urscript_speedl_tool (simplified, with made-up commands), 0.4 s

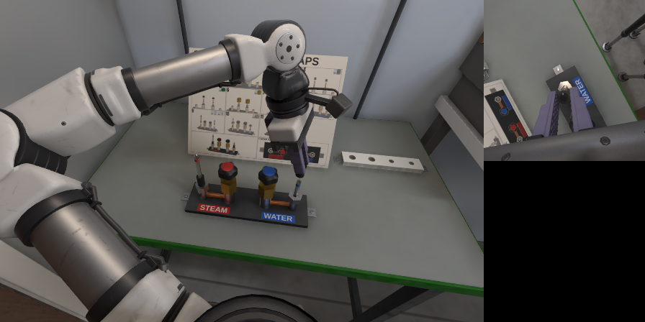R 117 340 323, 30 94 -14, -41 0 -91, 17. Base. Head 8 46. Camera 515, 0 72 70, 100 0 0

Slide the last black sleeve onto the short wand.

speedl(in_tool([-0.003, -0.010, 0.024, 0.00, 0.00, 0.00]), a=5)
rq_move(233)
set_base([0.000, 0.000, 0.000])
set_head([0.00, 0.00])
